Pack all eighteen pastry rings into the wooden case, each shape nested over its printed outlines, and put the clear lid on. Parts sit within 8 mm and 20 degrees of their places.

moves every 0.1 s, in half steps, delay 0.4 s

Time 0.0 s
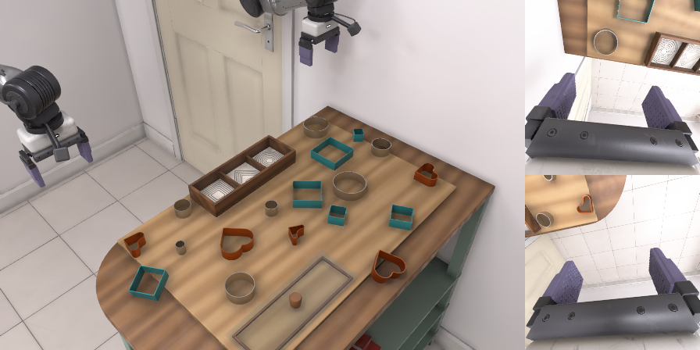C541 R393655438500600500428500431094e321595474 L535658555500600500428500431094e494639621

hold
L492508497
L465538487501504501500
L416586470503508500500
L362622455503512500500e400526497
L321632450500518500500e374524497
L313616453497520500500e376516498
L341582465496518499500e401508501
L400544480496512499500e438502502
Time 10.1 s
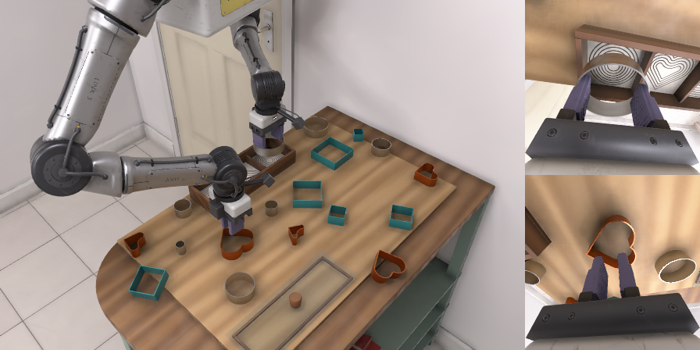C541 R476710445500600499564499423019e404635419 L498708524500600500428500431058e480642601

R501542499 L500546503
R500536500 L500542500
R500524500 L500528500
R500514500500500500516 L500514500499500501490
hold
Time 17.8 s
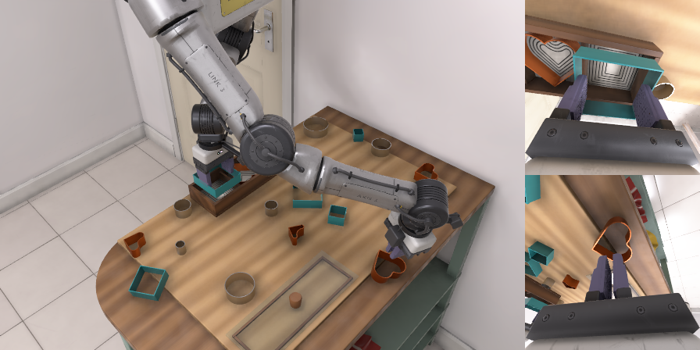C541 R567708421484597517538522410007e499637431 L463708488501600500429500430066e474649568

R499506499 L500504500500502500500
R494518500499500501500 L501510501499502501500
R491532506 L501522501
R490544510 L501536501
R490552510499502499500 L500546500
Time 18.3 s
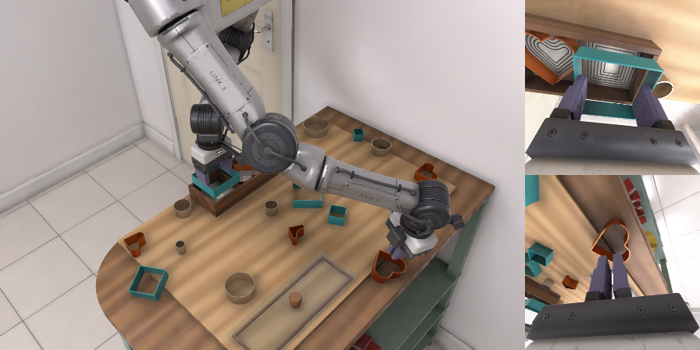C541 R568708421485597517538522410007e500637431 L463708488500600500429500430066e474649568

R491552508 L500546500
R494542506 L500538500
R499522504 L500522500
R500508500500500500516 L500510500500500500490
hold
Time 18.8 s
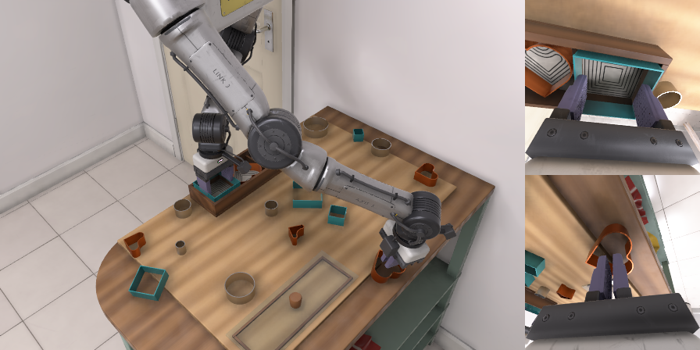C541 R565718422484597516537521409007e502636434 L463716488500600499428499430066e476650567

hold
L500502500
hold
hold
hold
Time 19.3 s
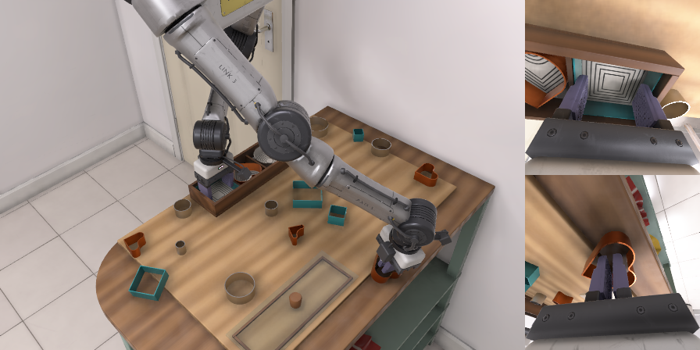C541 R565723423484597516537521409007e506634437 L463720489500600499428500430059e477651566

hold
R500496500 L500496500
R500486500 L500486500
R500470500 L500470500
R497454500 L499452499
R499444499 L506446500
R499442499 L521452502500498500500e504500516
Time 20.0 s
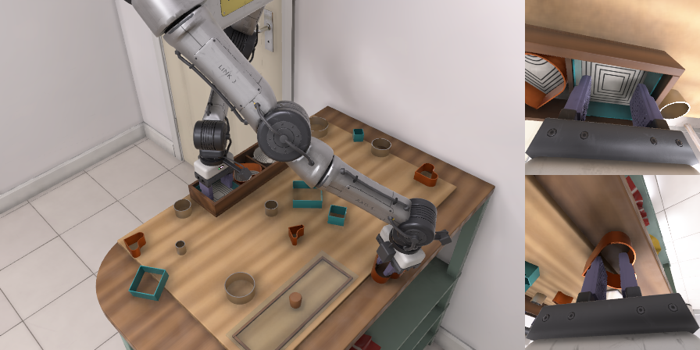C541 R565723423484597516537521409021e506634437 L463720488500600499428499430056e477651566

R497452506500498500500 L549466505500492500526
R487470515 L578482506500488500500
R470488529499496499500 L600494509500484500500
R451496544497494497500 L617500512500482500500
R437496561497492497500 L627498513499480499500
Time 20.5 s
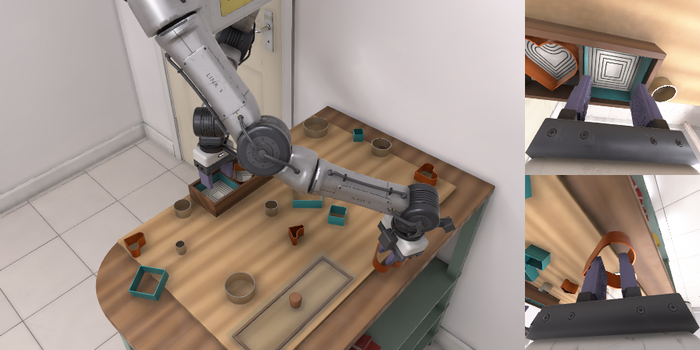C541 R564711423484598516537521409021e496640433 L464709489499600499429499430056e476650569

R427498571497490497500 L630498513500480497500
R420498578496490496500 L631500512501480499500e555518502
R418498579496490496500 L630502511500480500500e558518497
R417498581497490497500 L631502512500480500500e559518495
R419500581497488497500 L631500512500480500500
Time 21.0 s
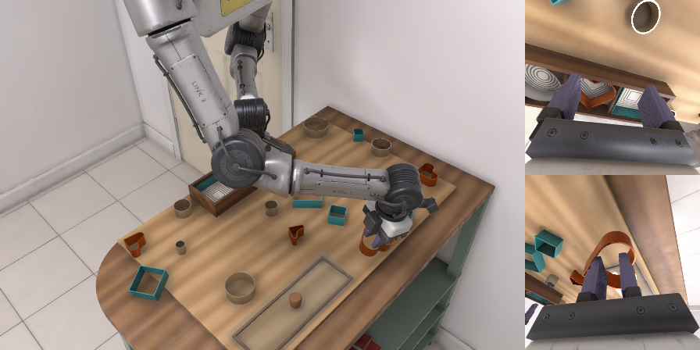C541 R555706432486598513541518411021e482648433 L491707491499600498439498420082e484653573

R419502581497488494500 L630500511501480499500
R418500579497490494500 L629502512501480499500
R415500579497490497500 L630502511499480499500
R418502579497490497500 L631502512499480499500
R421502579497488494500 L633502513501480499500
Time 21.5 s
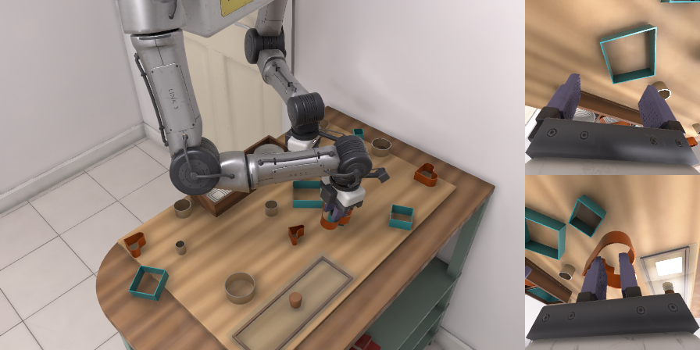C541 R535706453489599508550513415021e459656440 L525707494500600499455499411082e499658572

R419502581497488494500 L631504512501480499500
R418502579497490494500 L629504512500480500500
R418504579499490496500 L631504512500480500500
R418504579499490496500 L631504512499480499500
R420504578496490496500 L630504511499480499500
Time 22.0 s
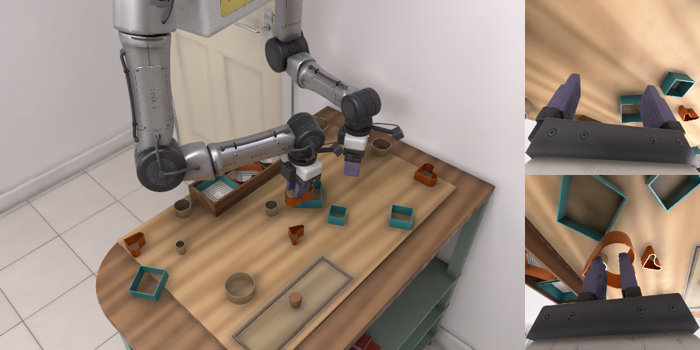C541 R514706473493600504559508420021e439658446 L559707497500600499472499404082e515660567

R424504574496490496500 L620506512501482499500
R438508563499492496500 L602508510501486499500
R455508543500494497500 L573506507499490499500
R473504526499496499500 L542504504499494499500
R484500515 L521502502500496500500
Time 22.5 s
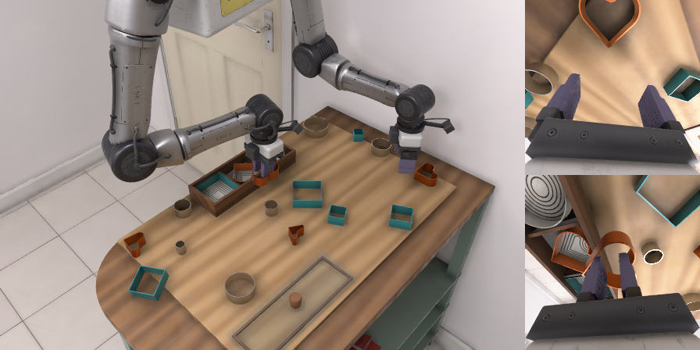C541 R492707494497600501566503425021e423656453 L592709500500600499489499401082e535659559

R494500506
L503500500
hold
hold
R500506500500498500500 L499508499
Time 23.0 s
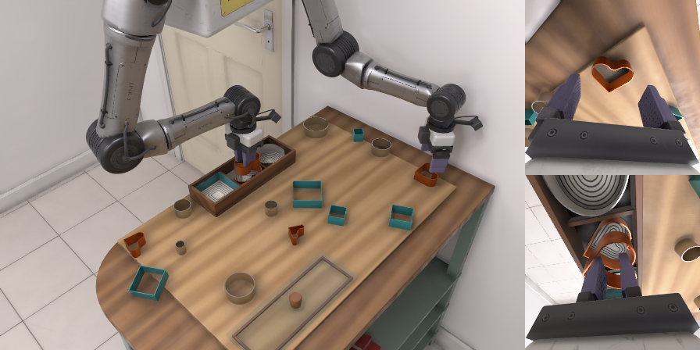C541 R482708505500600499570500428021e416655458 L609710501501600499498499400082e547656554

R500516500 L499518499503498500500
R500532500 L499528499
R500542500 L499534499
R500546500 L500534500
R500542500 L499530499
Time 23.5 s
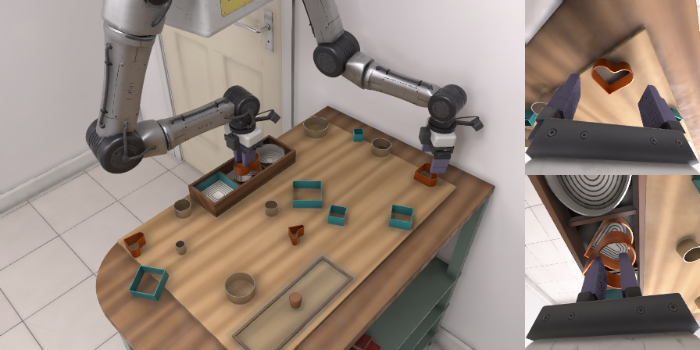C541 R482709505500600499570500429021e416655458 L610711501501600499498499400082e547656554

R500528500 L500520500
R500514500500500500490 L500512500500500500485
hold
hold
hold
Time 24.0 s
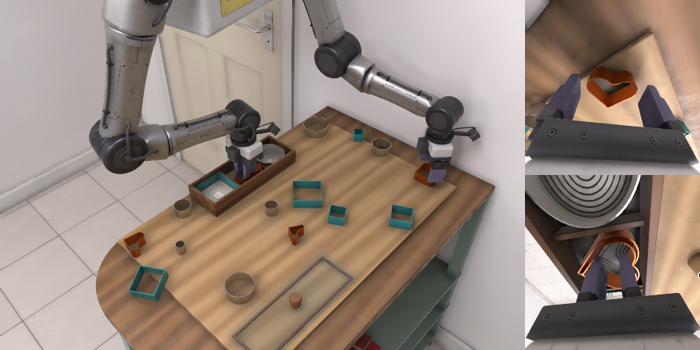C541 R482719504500600499570500429021e417655458 L609719501500600500499500400082e547655552

hold
hold
R500498500 L500498500
R500488500 L500490500500500500497
R500476500500500500503 L499478501
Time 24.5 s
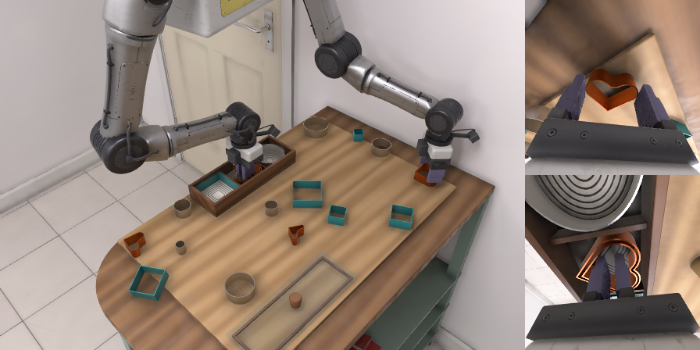C541 R482720505500600499570500429011e417655458 L609720501501600500499500400069e548655551

R500460500 L500460500
R497448500 L497446500
R487450490500504500500 L486442500500502500500e493504521
R475462477500512500540 L465448501500506500500e483506525
R453478457500520500540 L438468502500512500500
R434490441500526500540 L414486500499516501500
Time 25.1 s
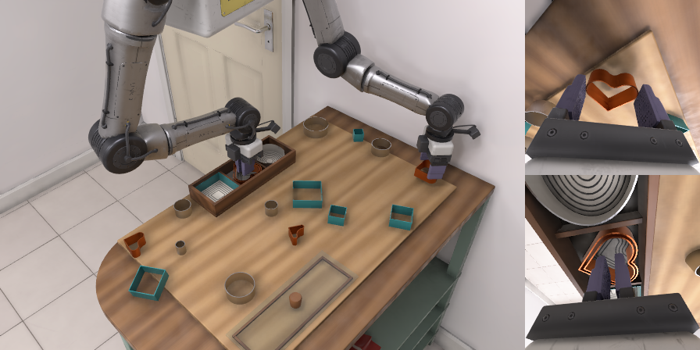C541 R482716504500600499570500429011e417655458 L609716501501600500499500400069e547656552

R419498425500532500540 L391498500500518503500
R412498421500536500500 L380498499501520501500
R408500416500538500500 L377498502500522500500
R407502415499540499500 L374498502500522500500
R409502415499540499500 L377500502500522500500
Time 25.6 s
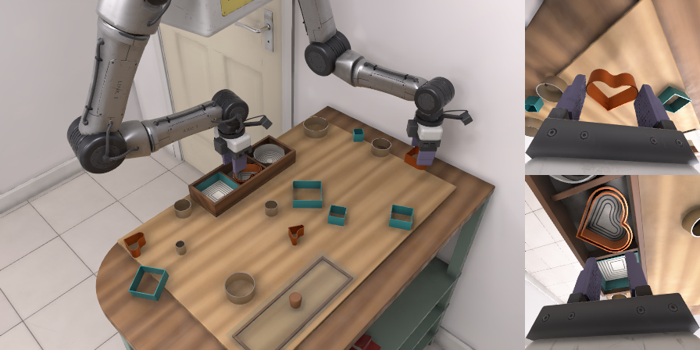C541 R473707497500600500561500421041e405649452 L598705501501600500492500400069e539658559

R409502415500538500500 L376500501501522501500
R409504415500538500500 L378500501501522501500
R407506415500538500500e466408433 L378500501500522500500
R407506415500538500500 L377500502499522501500
R411508417499538499500 L376502501499522501500
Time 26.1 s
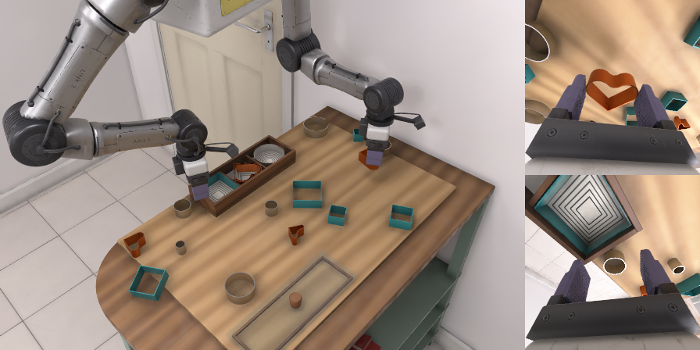C541 R450707475500600500530500405072e385630437 L566704502501600500473500404069e520660569

R423510429499532499500 L376502501500524500500
R440510447500524500500 L377502502501522501500
R464508465500516500500 L378502504501522501500e456486523
R479504478500510500500 L377502502500522500500
R490500493 L377504502500522500500
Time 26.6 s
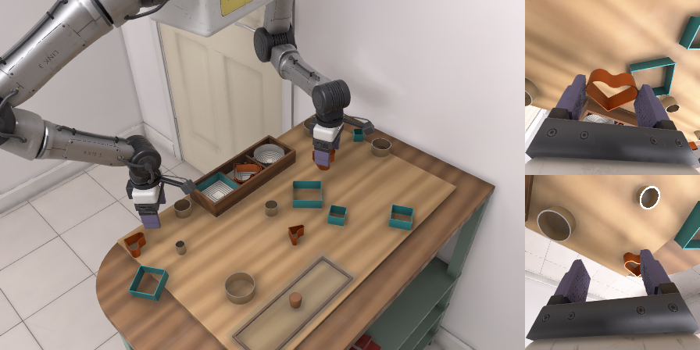C541 R426708454501600500496500400072e376606421 L534704502501600499454500411069e503657578

L380504502499522501500
R500500500 L398506501499518501500
L422508503500514500500
L449506499500510500500
L469502499
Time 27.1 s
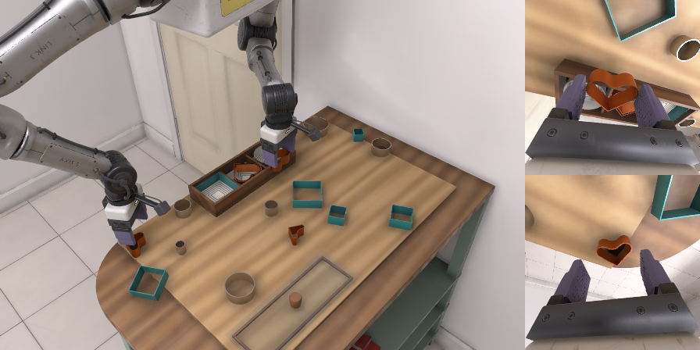C541 R416710445501600500482500402072e375599416 L502705503501600500437500422069e490653584

hold
L496500501
L500500500
hold
hold
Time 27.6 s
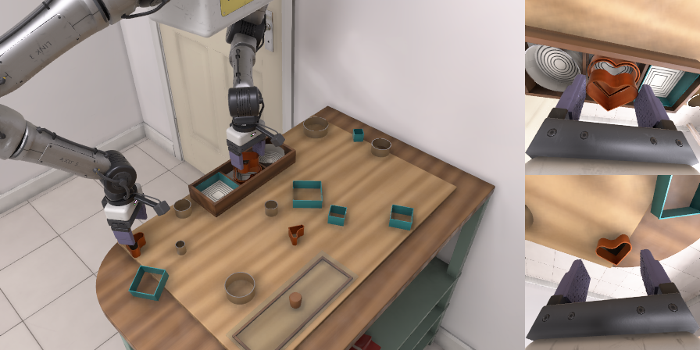C541 R416710445501600500483500402072e375599416 L484706503501600499429500430069e483650585

R500508497 L501506499501502501500
R500518497 L501516499
R500528497501500501500 L501528499
R500534500 L500538500
R500536500 L500542500
R500530500 L500538500
R500520500 L499524501
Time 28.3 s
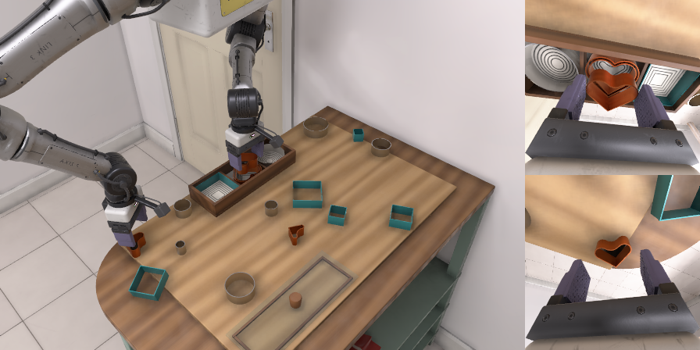C541 R416712445501600500483500402072e375600417 L483707503500600500428500430069e483651584

R499512499499500501485 L500512500500500500507
L500504500
hold
hold
hold
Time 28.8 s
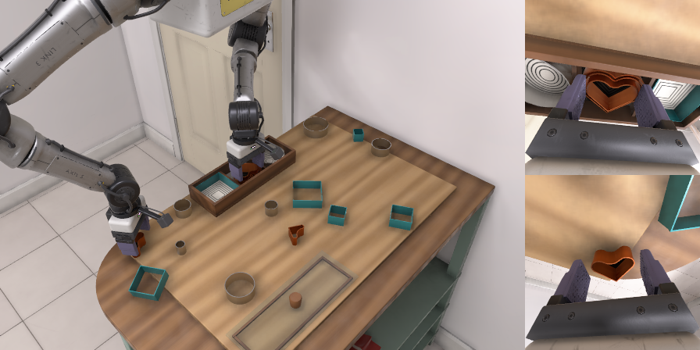C541 R416719445500600500483500402072e376606421 L483717503500600500428500430069e485652583

hold
R500498500 L500498500
R500490500 L500490500
R500476500 L500478500e501500504
R500458500 L500460500e498498507
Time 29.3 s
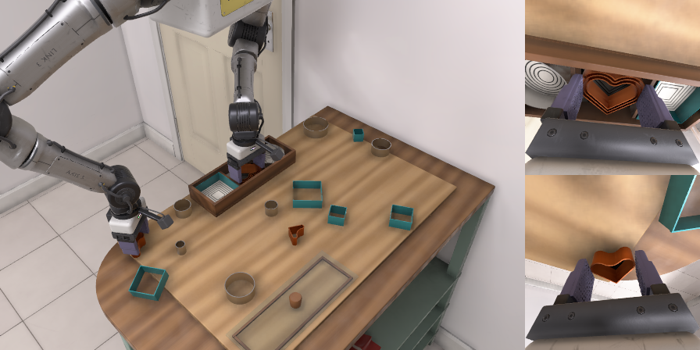C541 R416720444500600500483500402059e376607421 L483717503500600500428500430076e485652582

R501446501 L501448499e496496507
R513442510500502500500 L511454495500506500500
R525448523500506500500 L527468488500516500465
R547464543501512499500 L553484477501530499500
R566482559500518500500 L571496470501542499500
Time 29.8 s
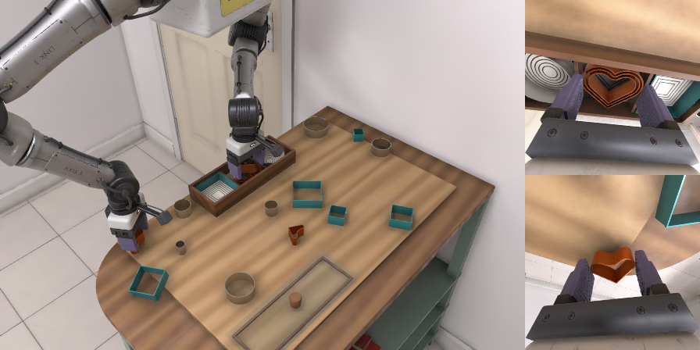C541 R416715445500600500483500402059e375603419 L483713503500600500428500430076e485652583

R582494571500522500500 L588504462500552500500
R592498581500524500500 L598508461500558500500
R595498584500526500500e514596598 L601510455499560499500
R595498584500526500500 L600512456500558500500
R595498584500524500500 L584512463500550500500
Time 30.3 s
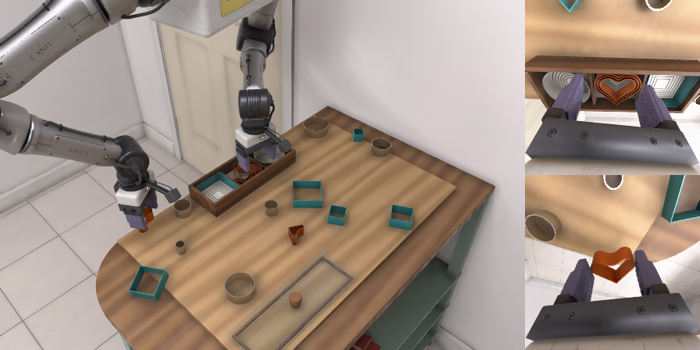C541 R425704452500600500475500403059e374603421 L492705499500600500416501446070e493655580

R595500584501524499500 L566512473500540500500
R593502585501526499500 L541512482500526500500
R592502584500526500500 L524510488499514501500
R592504584500526500500e573562607 L509504494499506501500
R591504582500524500500e576552599 L503502500
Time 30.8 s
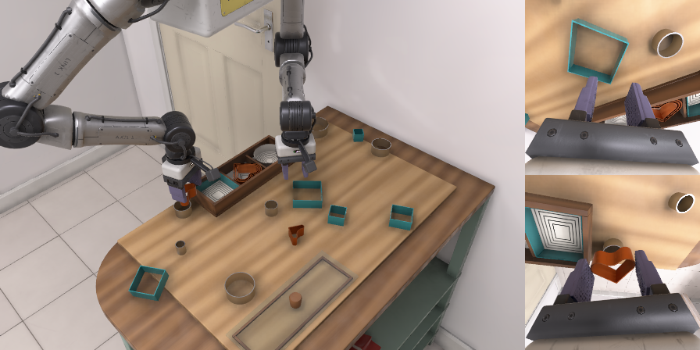C541 R446704471499600500456500410059e378627446 L515708489501600500401501489041e518660570

R578506569500520500500e569536583
R560508553500516500500e554524565 L500500500
R539506535500512500500e536514540
R522502520e521508522
R510500507
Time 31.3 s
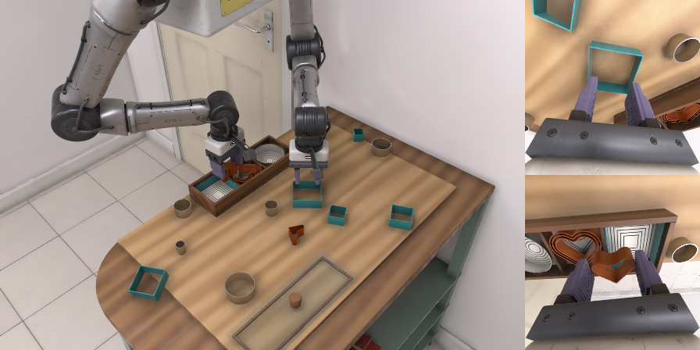C541 R473705495500600500435500424059e395644475 L523710485500600500400500507041e525660567

hold
hold
hold
hold
hold
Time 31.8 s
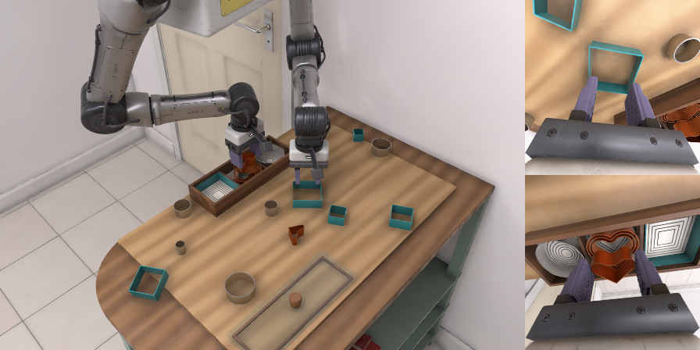C541 R483706503500600500429500430059e404648485 L523710485500600500400500507041e525660567

R499500501
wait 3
R500506500 L500510500
R500514500501500501500 L500522500
R500528500 L500534500
R501538499 L501542499
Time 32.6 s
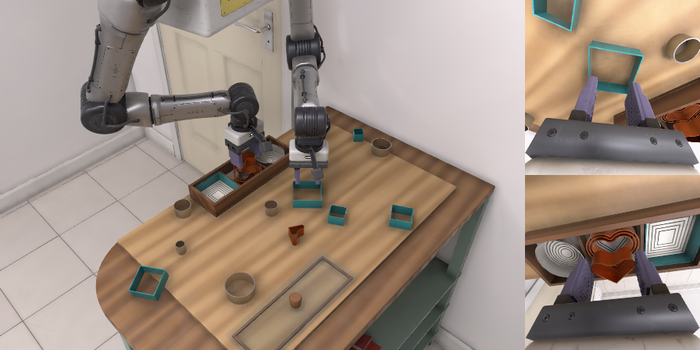C541 R483706503500600500429500430059e404648485 L523710485500600500400500506041e525660567

R500542500 L500542500
R500538500 L500536500500498500500
R500526500 L500524500
R500514500500500500507 L500514500500500500516
hold
